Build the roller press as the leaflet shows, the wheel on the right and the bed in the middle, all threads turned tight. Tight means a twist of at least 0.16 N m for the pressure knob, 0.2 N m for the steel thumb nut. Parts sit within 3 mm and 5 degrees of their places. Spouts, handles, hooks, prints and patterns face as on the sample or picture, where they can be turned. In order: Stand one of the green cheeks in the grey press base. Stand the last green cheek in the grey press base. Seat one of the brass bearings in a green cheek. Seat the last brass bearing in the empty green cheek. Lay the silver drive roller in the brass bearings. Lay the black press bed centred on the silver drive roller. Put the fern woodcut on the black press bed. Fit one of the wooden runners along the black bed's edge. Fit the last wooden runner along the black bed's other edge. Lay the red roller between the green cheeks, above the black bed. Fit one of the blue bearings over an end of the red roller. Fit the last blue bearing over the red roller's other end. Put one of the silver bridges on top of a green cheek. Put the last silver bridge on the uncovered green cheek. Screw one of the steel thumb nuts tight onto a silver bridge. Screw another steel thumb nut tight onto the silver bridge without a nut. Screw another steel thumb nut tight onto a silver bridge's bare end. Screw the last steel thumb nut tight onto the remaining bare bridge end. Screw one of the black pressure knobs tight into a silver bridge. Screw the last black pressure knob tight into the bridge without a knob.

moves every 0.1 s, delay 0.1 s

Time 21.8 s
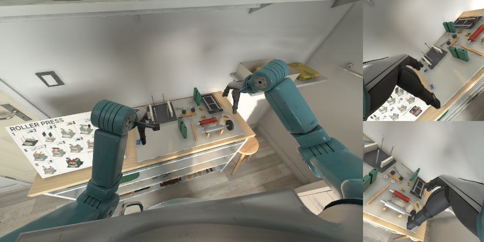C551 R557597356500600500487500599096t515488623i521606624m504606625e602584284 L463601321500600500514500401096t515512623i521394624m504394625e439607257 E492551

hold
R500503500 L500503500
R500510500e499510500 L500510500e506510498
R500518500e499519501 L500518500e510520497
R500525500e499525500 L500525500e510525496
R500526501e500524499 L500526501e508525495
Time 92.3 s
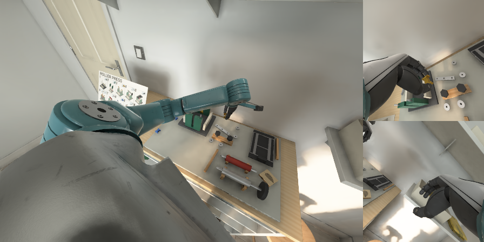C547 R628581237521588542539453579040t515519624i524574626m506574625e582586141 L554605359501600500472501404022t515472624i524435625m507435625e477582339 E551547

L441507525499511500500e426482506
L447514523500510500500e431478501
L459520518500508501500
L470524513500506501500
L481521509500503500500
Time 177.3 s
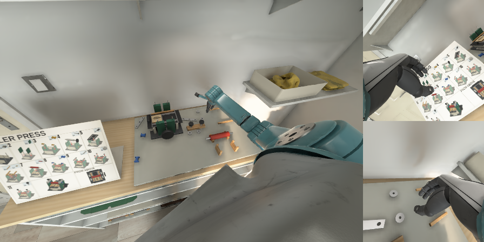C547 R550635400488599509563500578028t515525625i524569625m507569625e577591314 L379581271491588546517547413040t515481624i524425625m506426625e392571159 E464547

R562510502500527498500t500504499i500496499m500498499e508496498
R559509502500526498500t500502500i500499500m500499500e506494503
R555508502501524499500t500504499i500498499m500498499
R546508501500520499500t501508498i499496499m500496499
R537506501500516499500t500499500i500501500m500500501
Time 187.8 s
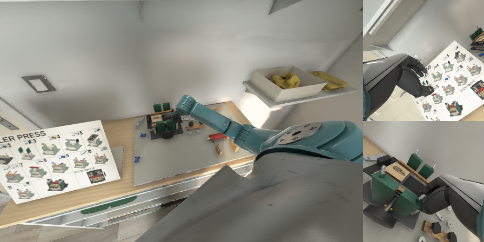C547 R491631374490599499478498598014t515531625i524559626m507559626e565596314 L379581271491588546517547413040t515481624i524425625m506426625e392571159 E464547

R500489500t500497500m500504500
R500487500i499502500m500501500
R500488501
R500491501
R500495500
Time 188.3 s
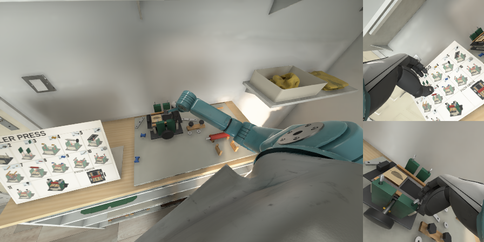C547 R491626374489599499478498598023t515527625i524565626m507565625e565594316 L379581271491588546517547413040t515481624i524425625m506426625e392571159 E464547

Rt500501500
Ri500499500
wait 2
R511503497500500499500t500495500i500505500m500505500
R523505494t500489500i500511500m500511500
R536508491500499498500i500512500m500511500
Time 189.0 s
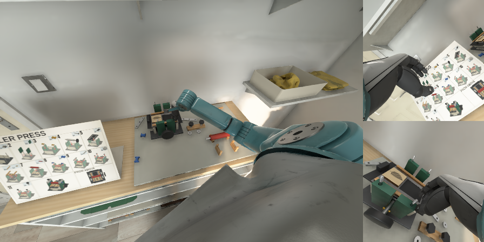C547 R493625373490600499478498598024t515527625i523565626m507566625e566594316 L379581271491588546517547413040t515481624i524425625m506426625e392571159 E464547

R545510489500499498500e546489488
R554513486500499498500
R560514484500500497500
R564514483500500497500
R563514483500499497500
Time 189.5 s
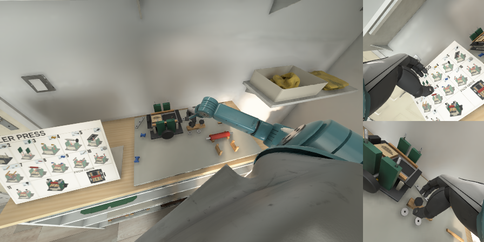C547 R518630367494600500477499597045t515517625i524577626m507577626e591586307 L379580271491588546517547414040t515481624i524425625m506426625e392571159 E464547

R560514484500499497500
R557514484499499497500
R550512486499500497500
R541510489500500497500
R529507492
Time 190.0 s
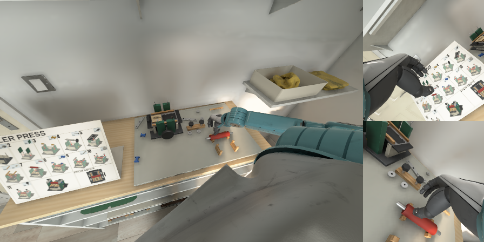C547 R548637359498600500476500597045t515517625i524577626m507577626e612569294 L379580271491588546517547414040t515481624i524425625m506426625e392571159 E464547

R520505495
R510503498
R503502499500500499500
hold
hold
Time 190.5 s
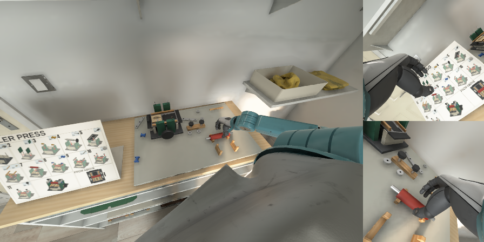C547 R557639357500600500476500597045t515517625i524577626m507577626e615567287 L379580271491588546517547413040t515481624i524425625m506426625e392571159 E464547

hold
R501509500
R501518499
R500520499
R500516500
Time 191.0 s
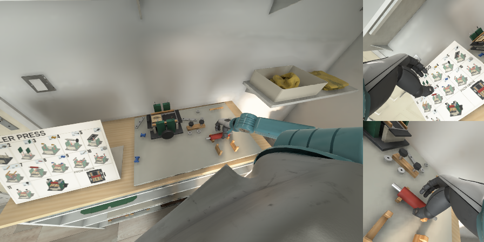C547 R558643356500600500476500597045t515517625i524577626m507577626e615569287 L379580271491588546517547413040t515481624i524425625m506426625e392571159 E464547

R500509500
hold
hold
hold
Rt500507500i500494500m500495500
hold
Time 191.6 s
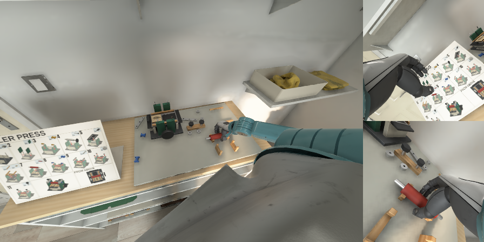C547 R557647356500600500476500597045t515517625i524577626m507577626e614572287 L379580271491588546517547413040t515481624i524425625m506426625e392571159 E464547

Rt500506500i500493500m500495500
Rt500505500i500493500m500495500
Rt500505500i500493500m500495500
Rt500501500i500499500m500494500
Rt501505499i500495499m500498499
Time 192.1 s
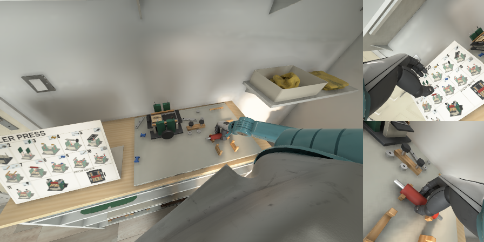C547 R557647356500600500476500597029t515524625i524568626m507568626e614572286 L379580271491588546517547413040t515481624i524425625m506426625e392571159 E464547

Rt501516496i499490497m499494497
Rt502525492i498485496m499490496
Rt502527491i498484495m499488495
Rt503527491i498484495m500487495
R500500500
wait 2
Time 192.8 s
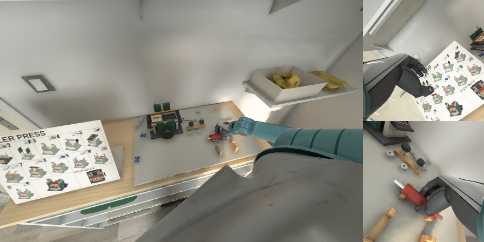C547 R557647356500600500476500597026t515526624i524567626m507568625e614572286 L379580271491588546517547413040t515481624i524425625m506426625e392571159 E464547

Re499503497
Re495515488
R501500500e491525480
Re488529478
R500500500500500499500e485530479
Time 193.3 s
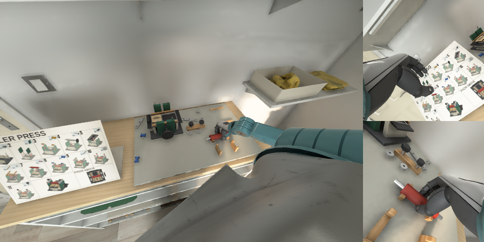C547 R558648357500600500476500597026t515526624i524567626m507568625e612578282 L379581271491588546517547413040t515481624i524425625m506426625e392571159 E464547

Re482530479
Re479529480
Re484520486
hold
hold
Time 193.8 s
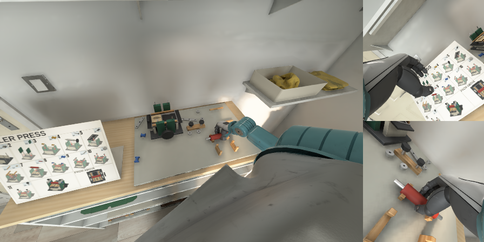C547 R558648357501600500476500597026t515526624i524567626m507568625e603592272 L379581271491588546517547413040t515481624i524425625m506426625e392571159 E464547

R499489500500499500500
R498476500500498500500
R494461502500497500500
R490450503500495500500
R486442504500493500500
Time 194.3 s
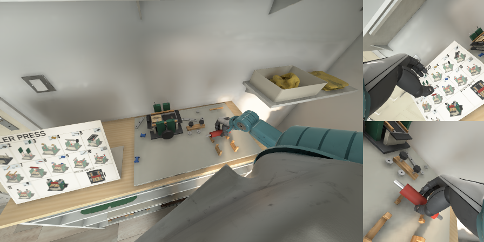C547 R556637357501600500473500596026t515526625i524567626m507567625e605589274 L379581271491588546517547413040t515481624i524425625m506426625e392571159 E464547

R483438505500491500500
R476439507500487500500
R468445510500483500500
R454464514500476501500
R444483516500471501500
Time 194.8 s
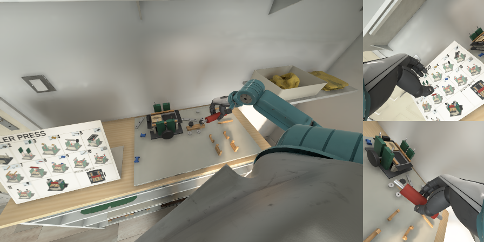C547 R543607361501600500450500587026t515526625i524567626m507567625e609578291 L379581271491588546517547413040t515481624i524425625m506426625e392571159 E464547

R450494515500473500500
R461498512500479500500
R467500511500482501500e478501526
R463500512500480502500e462534521
R451500514500475502500e445543525
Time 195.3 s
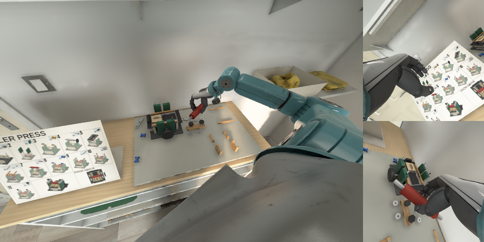C547 R518606368501600500416501555026t515526625i524567626m507567625e596569316 L379581271491588546517547413040t515481624i524425625m506426625e392571159 E464547

R442499516500470501500e434531530
R438497518501468500500m499489496
R438498518501467500500
R442506517501469501500
R449514515501473501500
